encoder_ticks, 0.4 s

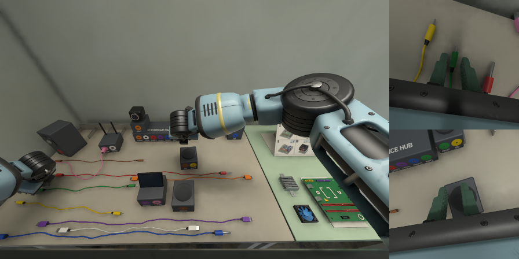R joints 114 1 -116 84 -112 64 94, 555 41 169, 57 -1 -82, -1 -100 0, 24. L joints 72 75 -89 81 -130 73 114, 386 681 25, -3 58 -82, 100 5 0, 24. Torso joints 503. Base. Head 0 40. Camera 118 0 587, 76 0 -64, 0 -100 0
3344,2055,727,3006,778,2773,3121,24,2869,2899,1036,2971,567,2880,3350,24,503,0,0,2048,2049,2505

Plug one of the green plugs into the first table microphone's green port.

3343,2054,727,3004,779,2773,3120,24,2857,2888,1034,2956,564,2866,3356,24,503,0,0,2048,2049,2505
